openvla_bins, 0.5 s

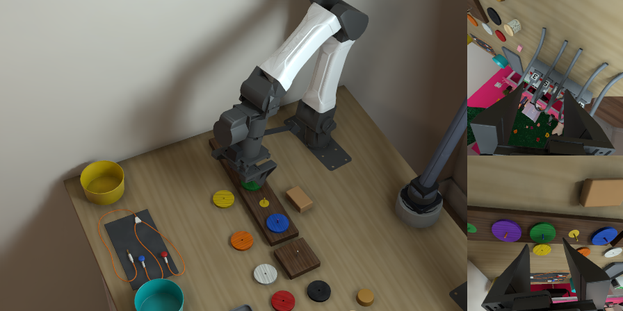R 42 43 1790, -18 77 61, 69 54 -48, 62. L 352 369 1387, -71 44 55, 38 89 -23, 75. Camera 1433, 0 -66 -75

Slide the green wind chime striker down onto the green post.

130 136 144 131 128 127 133 128 128 128 128 128 128 255
